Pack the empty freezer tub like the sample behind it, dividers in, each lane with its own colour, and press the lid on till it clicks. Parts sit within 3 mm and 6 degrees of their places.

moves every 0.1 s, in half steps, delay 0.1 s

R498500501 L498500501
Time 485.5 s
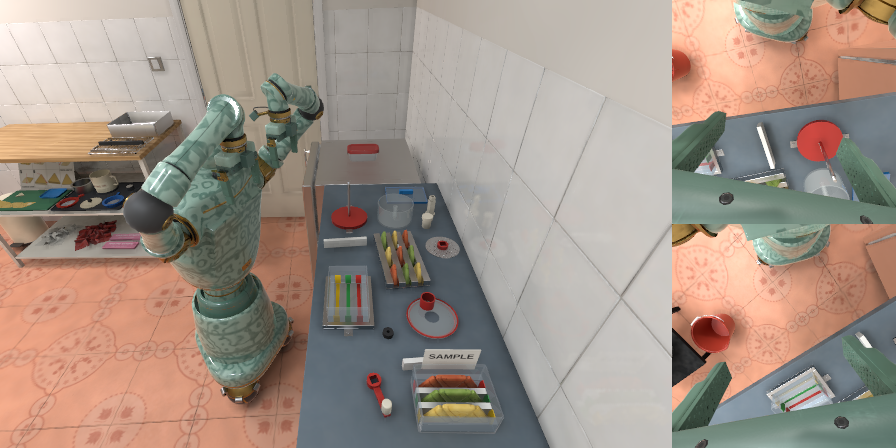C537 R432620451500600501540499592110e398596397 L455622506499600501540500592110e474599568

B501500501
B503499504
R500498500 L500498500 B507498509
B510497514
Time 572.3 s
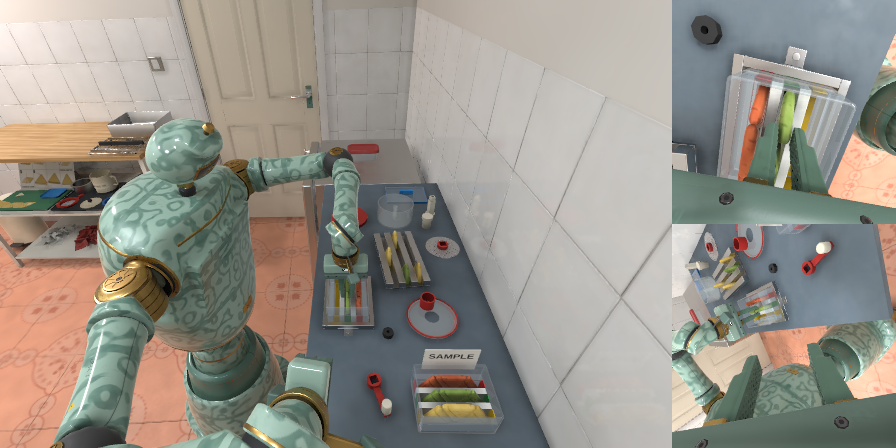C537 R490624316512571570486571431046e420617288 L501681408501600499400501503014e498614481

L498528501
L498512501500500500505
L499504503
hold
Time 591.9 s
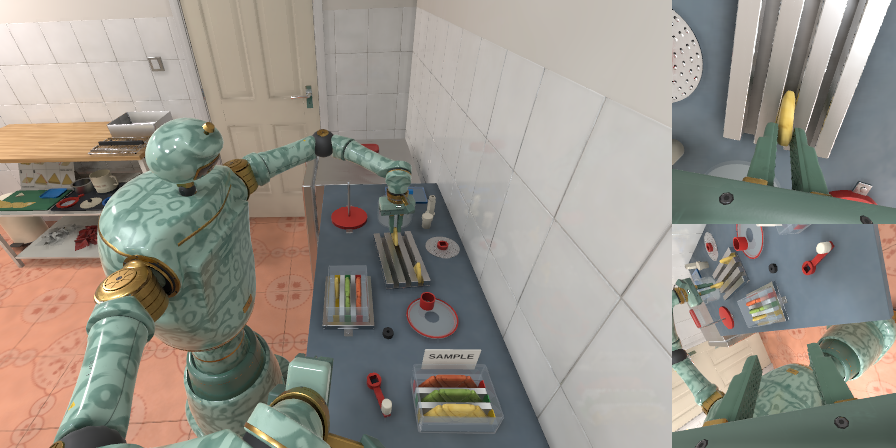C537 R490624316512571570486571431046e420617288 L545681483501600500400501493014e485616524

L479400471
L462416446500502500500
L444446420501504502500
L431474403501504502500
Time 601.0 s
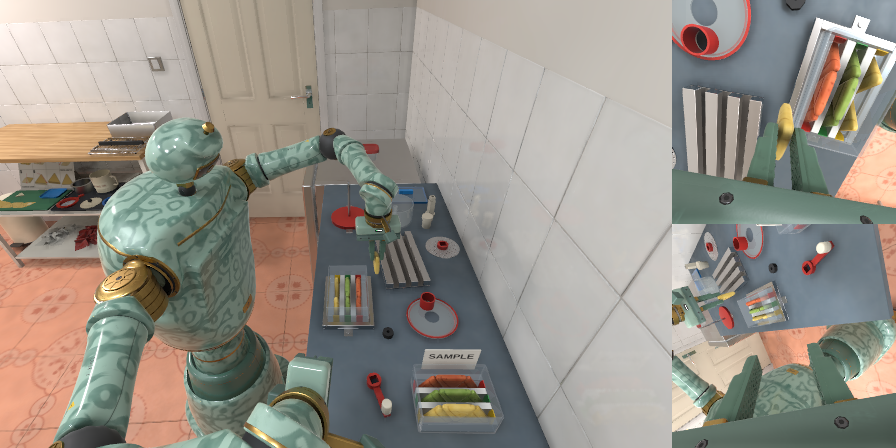C537 R490624316512571570486571431046e420617288 L520661423502600508400502499014e495602487

L398508447547504502500
L411508453543504502500
L435506466532504501500
L459504481520502501500
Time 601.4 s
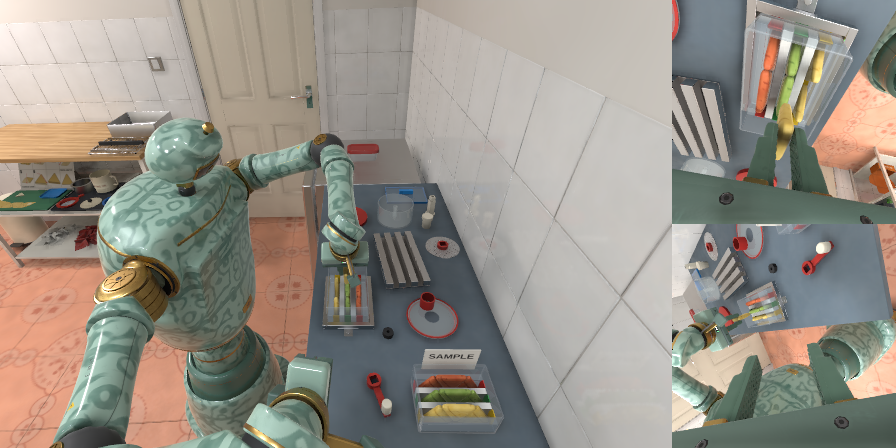C537 R490624316512571570486571431046e420617288 L499662412501591542400501502014e490595460

L480502492
hold
L500500500500500500500
hold
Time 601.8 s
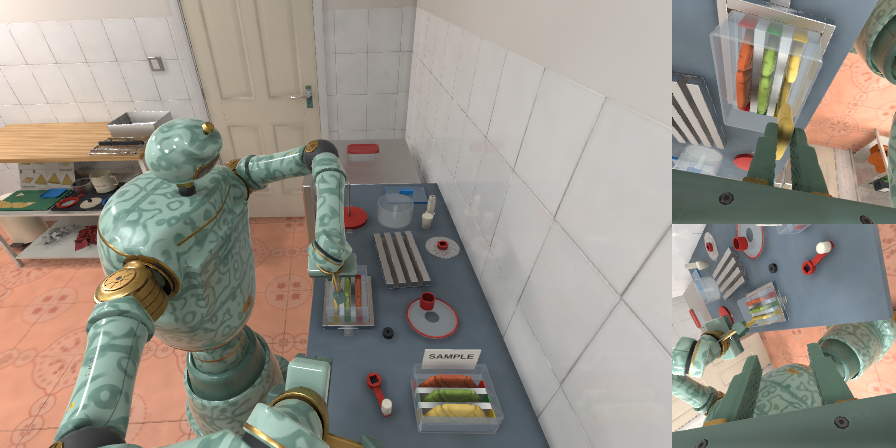C537 R490624316512571570486571431046e420617288 L493663409501587550400500503014e487595452

hold
hold
hold
hold
L499500503
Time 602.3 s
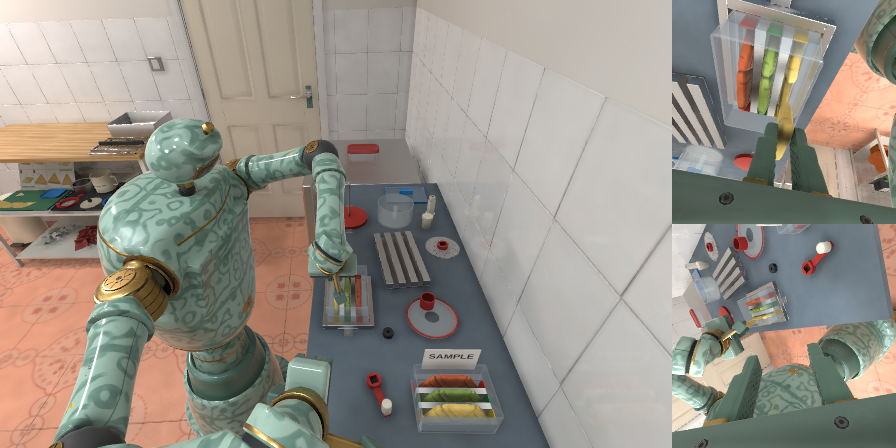C537 R490624316512571570486571431046e420617288 L493663409501587550400500503014e487595452

hold
hold
hold
L500506511
L499516522499500503500
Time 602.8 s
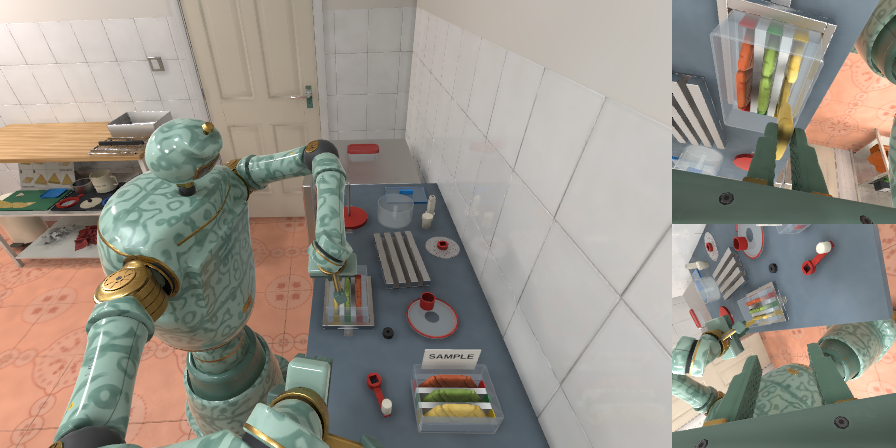C537 R490624316512571570486571431046e420617288 L493663409501587550400500503014e487595452

L500526530
L500532530
L499542520
L499548509
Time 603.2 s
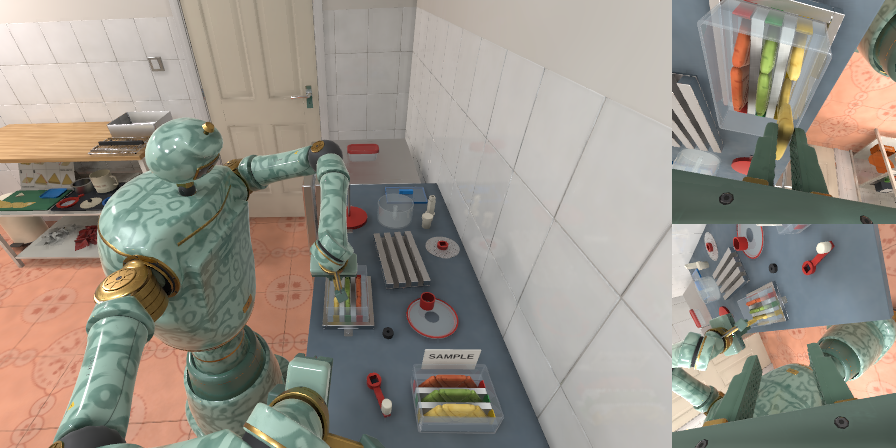C537 R490624316512571570486571431046e420617288 L494668414500587549400499503014e490598457

L499550503
L500550500
L500544500
L498534501
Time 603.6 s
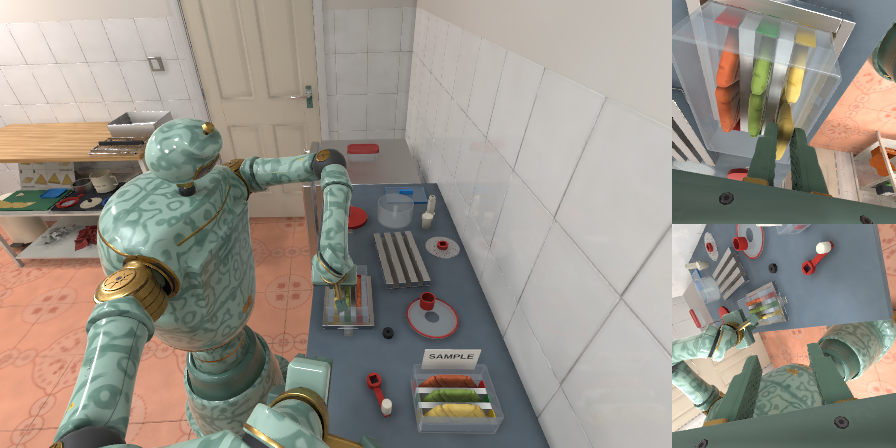C537 R490624316512571570486571431046e420617288 L493679415500587550400499503014e492605457

L498520501
L499512503500500500510
L499506504500500500504
hold
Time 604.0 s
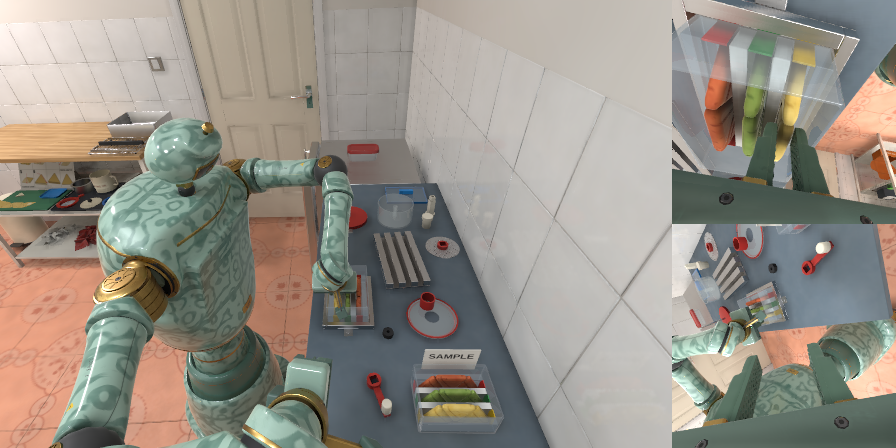C537 R490624316512571570486571431046e420617288 L493684415501587549400499503022e493609456

hold
hold
hold
hold
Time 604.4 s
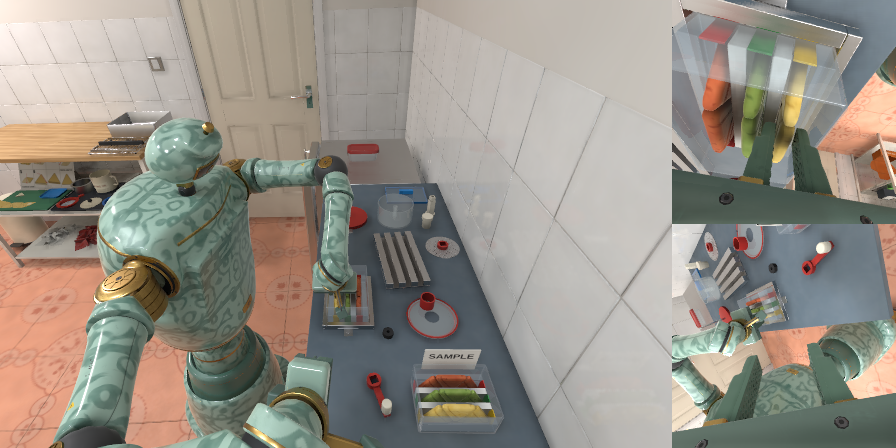C537 R490624316512571570486571431046e420617288 L493684416501587549400499503018e493608456

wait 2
L500478500
L500454500
L498426501
L496414501
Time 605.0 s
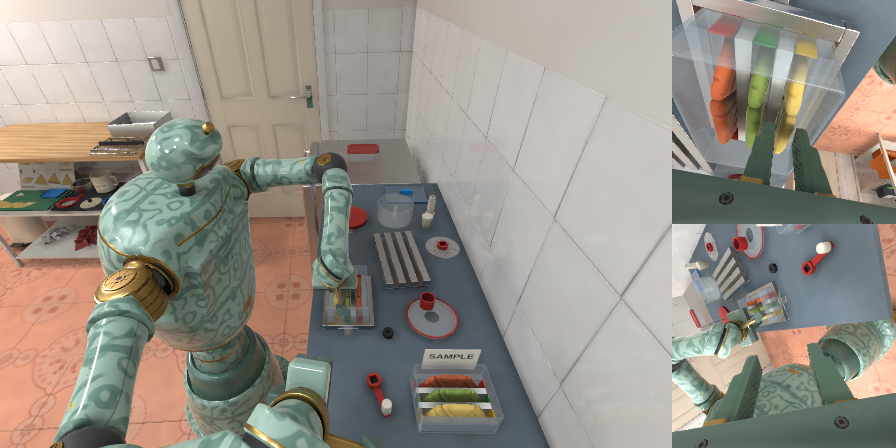C537 R490624316512571570486571431046e420617288 L494680415501587549400499503018e492605457

L498424501
L501450502
L501476502
hold
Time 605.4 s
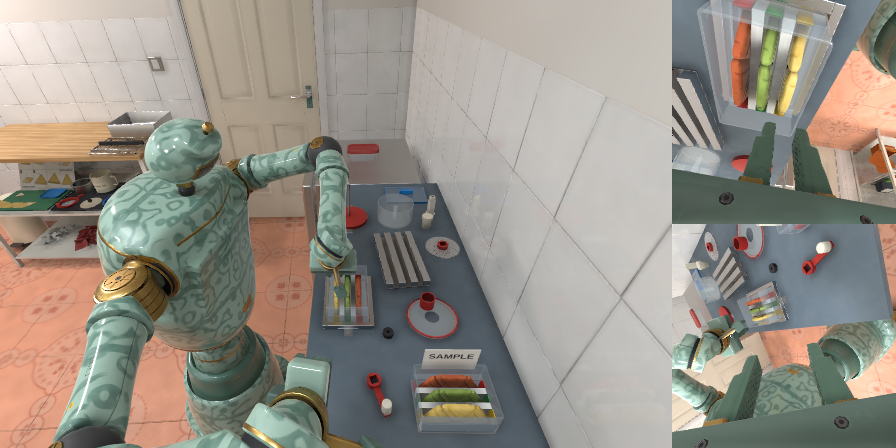C537 R490624316512571570486571431046e420617288 L493665415501587549400499503018e489595458

L498498501
hold
hold
B500506496
B500519490
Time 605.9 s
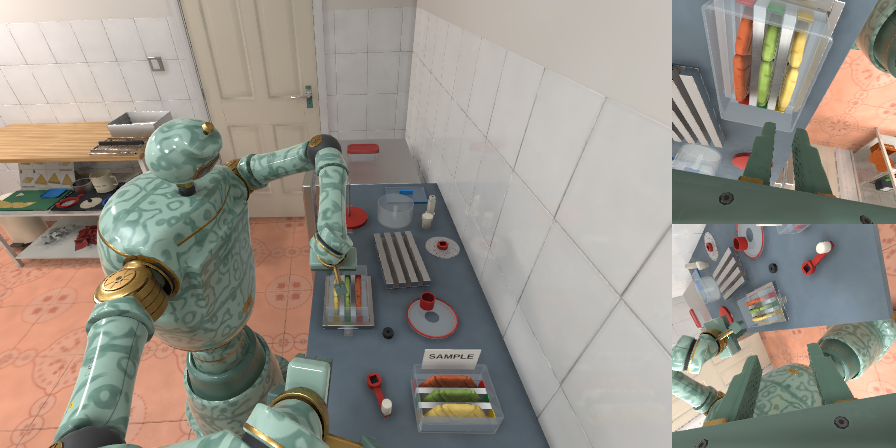C537 R490624316512571570486571431046e420617288 L493664415501587549400499503018e489594458

B499533483
B499545477
B500553473
B500559470
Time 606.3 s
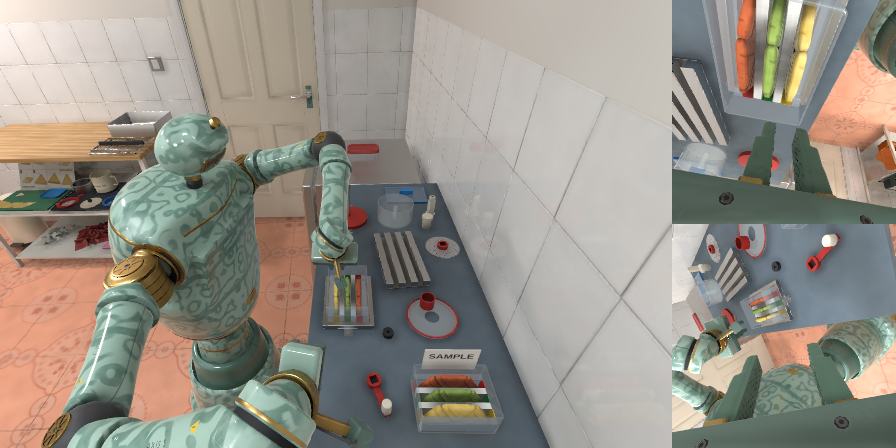C537 R487624324515571569483571431046e416617298 L495664423503587549400499507018e493594466

B500560469
B500559469
B500554472
B500546477
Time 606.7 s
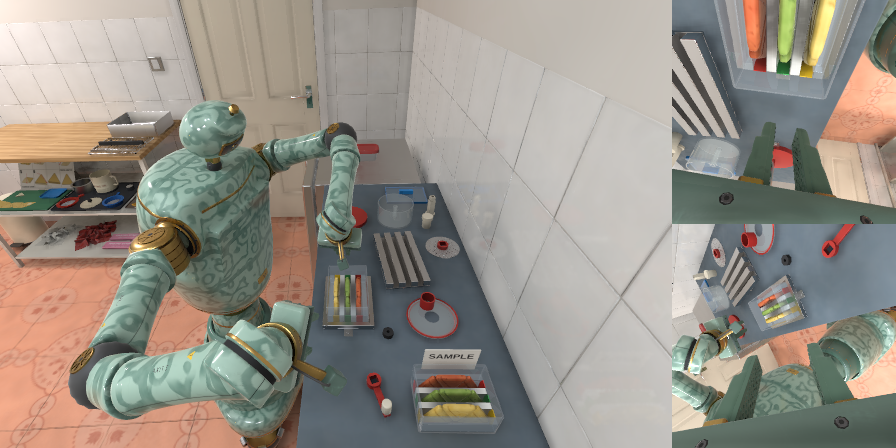C537 R483623340521571567477571433046e410617321 L500664438507587549401499516018e501594480

B500534482
B500521489
hold
hold
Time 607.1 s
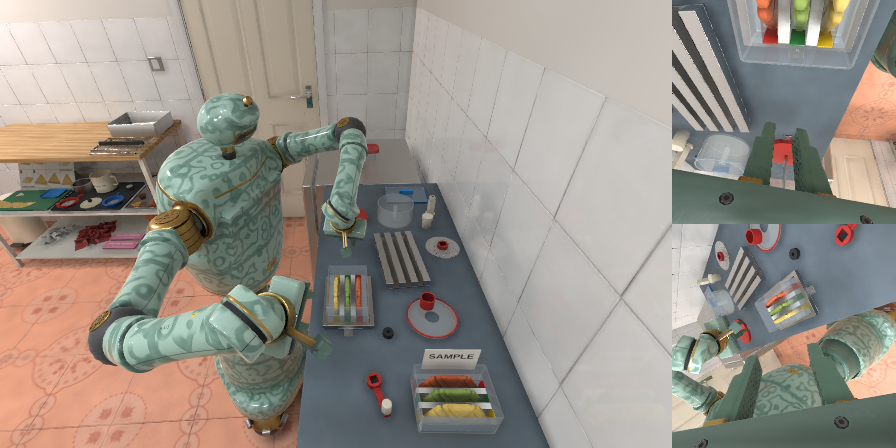C537 R482623350525571566473571434046e407617335 L504664447510587548402499522018e507594489

hold
hold
hold
hold
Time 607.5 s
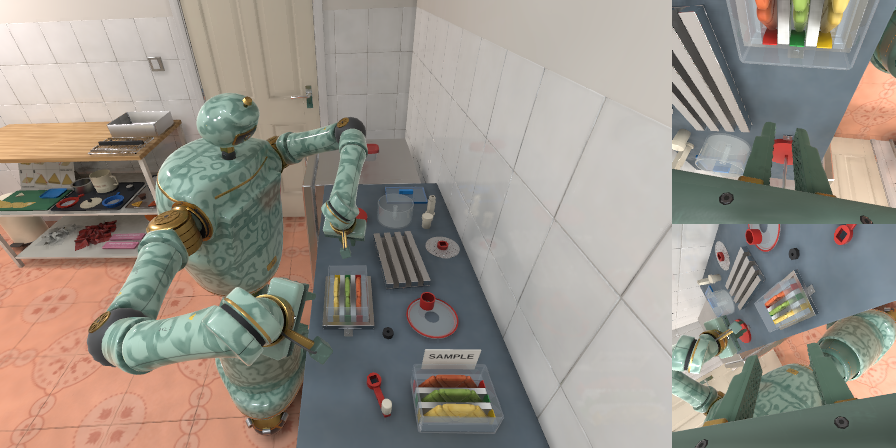C537 R481624349525571566473571435046e407617335 L504664446510587548402499522018e507594489

hold
L508500516497494499518
L522502539497484497500
L541506566494472494500
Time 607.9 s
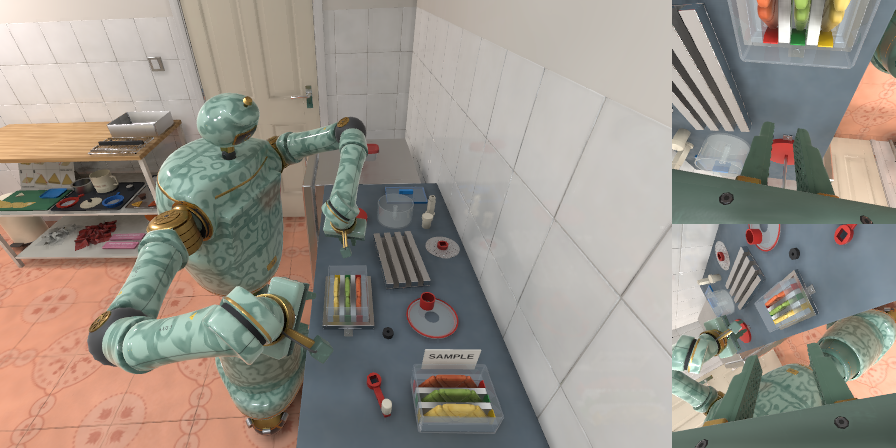C537 R481624349525571566473571435046e407617335 L504664447509587548402499520035e508594491

L552508587491464493500
L559508600488460491500
L563508605488456491500
L566508606488456490500
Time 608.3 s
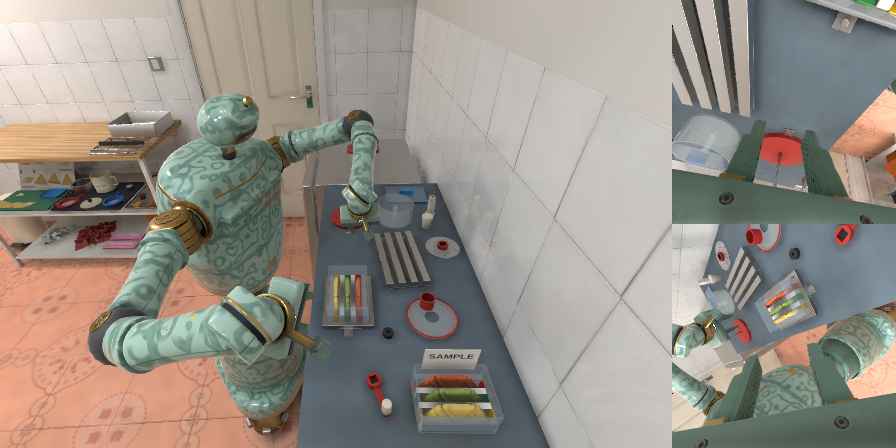C537 R481624350525571566473571435046e407617335 L515666464503590544400505496036e515595510

L566508606488456490500
L566508606488456491500
L567508605488456491500
L567508605488456490500
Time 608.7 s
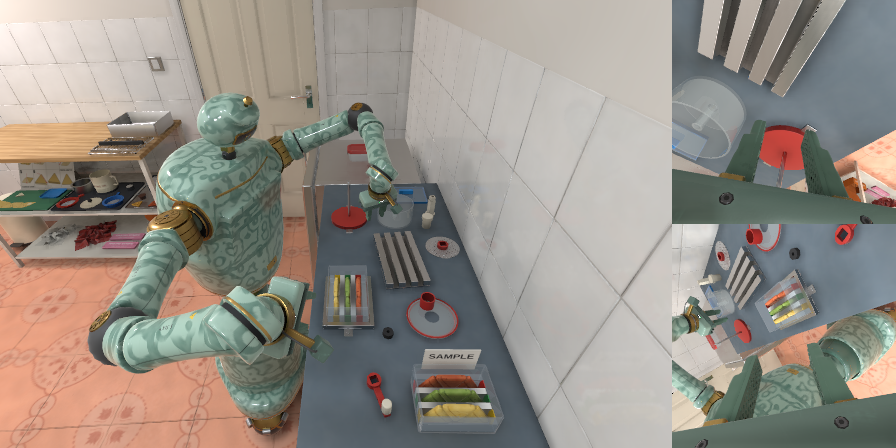C537 R481624350525571566473571435046e407617335 L529668487496594535407509464036e517599537

L567508605490456489500
L567508605490456491500
L569508605490456491500
L571508604488456490500
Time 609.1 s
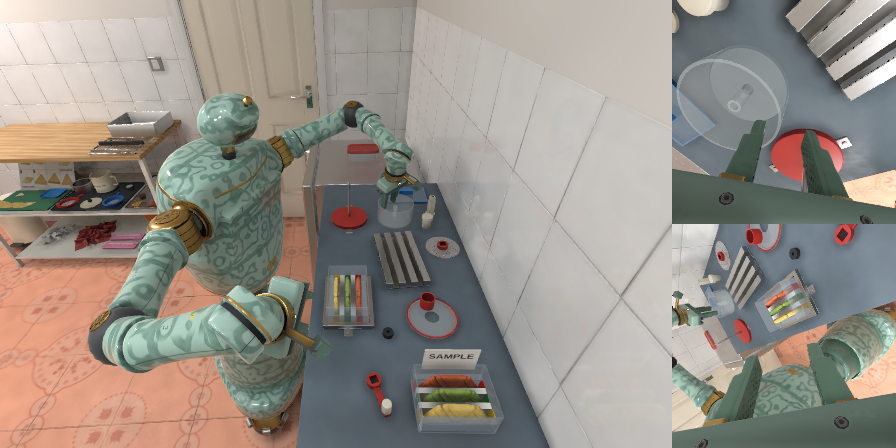C537 R481624350525571566473571435046e407617335 L543670509492597525425511435036e511604558

L571506604488456490500
L572508606490456489500
L572508606490454489500
L572508606490454489500
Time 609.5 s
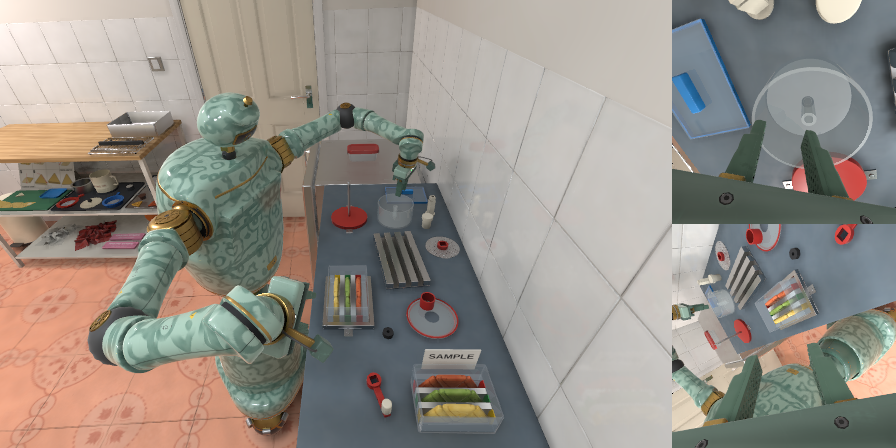C537 R481624350525571566473571435046e407617335 L560672534493599513454508412036e505610571

L571506604488456490500
L569506598490460491500
L563504588492464490500
L546502562493474492500
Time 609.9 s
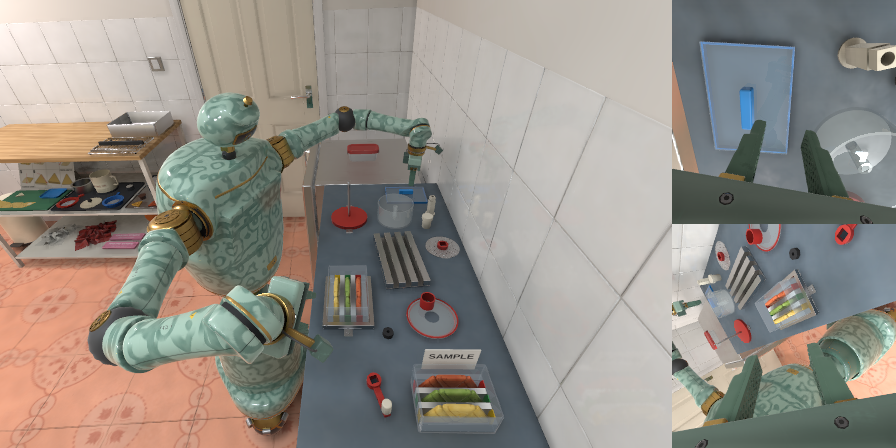C537 R481624350525571566473571435046e407617335 L572674553496600504481503402036e505613572

L529500539496484495500
L514498516499492496500
hold
L502498499
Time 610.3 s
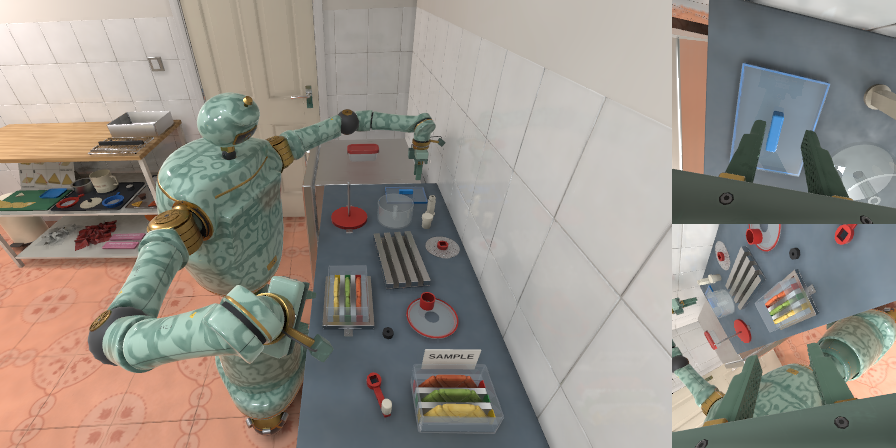C537 R481624350525571566473571435046e407617335 L579674563499600500495500400036e507615570

hold
hold
L485510501
L470522504
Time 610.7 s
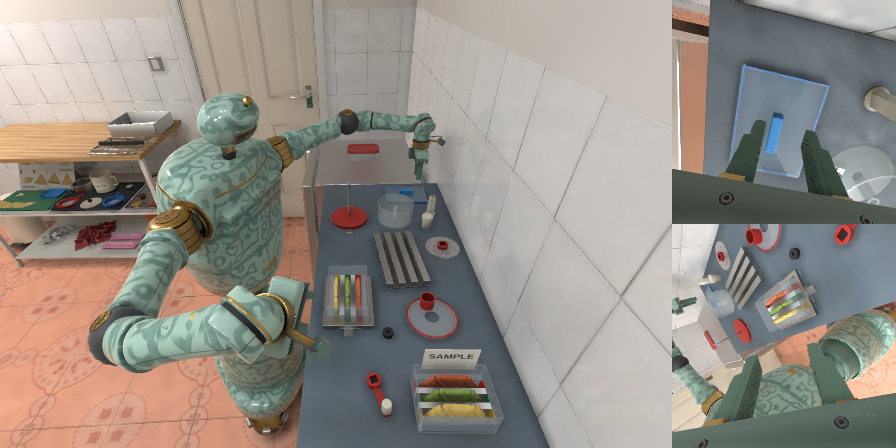C537 R481624350525571566473571435046e407617335 L579674563500600500495500400036e507615570

L456536507
L452544509
L462546507
L480544503
